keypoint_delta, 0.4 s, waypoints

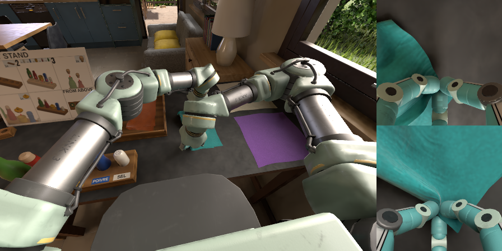R 8 458 314, -8 95 30, 21 31 -93, 5, tips 0 -9 146, 8 4 146, -11 6 146. L 26 459 529, -14 91 39, -30 -42 86, 1, tips 0 8 145, 7 -3 144, -8 -4 144. Base. Head -10 48. Camera 478, 0 75 66, 100 0 0

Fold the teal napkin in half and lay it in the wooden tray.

R500500500501502496499499504t500500500i496498498m504498500 L500500500501501496498498504t500499500i496501500m504502500 B500500500 E500500
